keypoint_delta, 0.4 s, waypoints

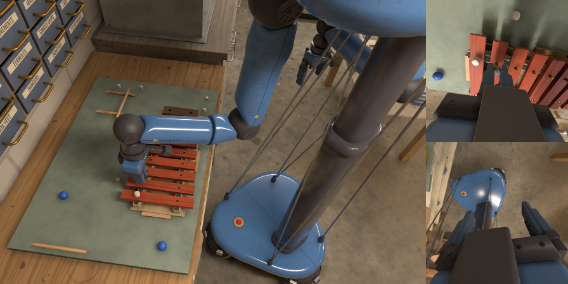R 412 803 962, 0 100 0, 83 0 56, 94. L -181 824 502, 0 100 0, 13 0 99, 15. Base. Camera 930, 3 79 61, 100 -4 0

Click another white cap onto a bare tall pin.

L501509500498500486502500515 B500500500
